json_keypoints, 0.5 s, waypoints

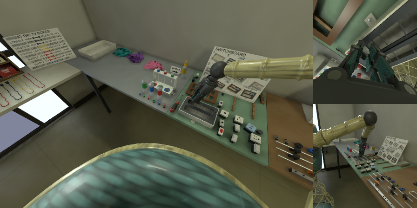R 668 -86 69, -6 22 -97, -96 -28 -1, 18. Base. Camera 123 23 601, 60 20 -77, 31 -95 0
{"arm": {"points": [674.3, -112.4, 185.6, 685.8, -80.4, 69.0, 649.6, -90.9, 68.6]}, "base": [0.0, 0.0, 0.000]}

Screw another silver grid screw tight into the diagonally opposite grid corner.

{"arm": {"points": [696.5, -303.5, 180.1, 702.6, -272.1, 62.9, 669.2, -289.6, 62.6]}}
